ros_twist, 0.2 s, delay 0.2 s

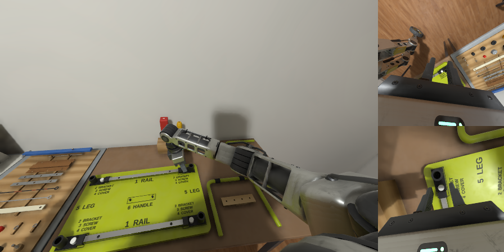R 499 -191 59, -8 -24 -97, -96 29 0, 40. L 279 399 264, 1 -1 -100, 92 38 0, 29. Base. Head -26 34. Camera 120 -38 561, 75 -36 -55, -43 -90 0

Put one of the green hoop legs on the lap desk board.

right_twist: {linear: {x: -0.145, y: -0.193, z: 0.003}, angular: {x: 0.28, y: -0.07, z: 0.02}}
right_gripper: {position: 0.040}
left_twist: {linear: {x: 0.000, y: 0.000, z: 0.000}, angular: {x: 0.00, y: 0.00, z: 0.00}}
left_gripper: {position: 0.029}
cmd_vel: {linear: {x: 0.000, y: 0.000}, angular: {z: 0.00}}
head: {pan: 0.00, tilt: 0.00}
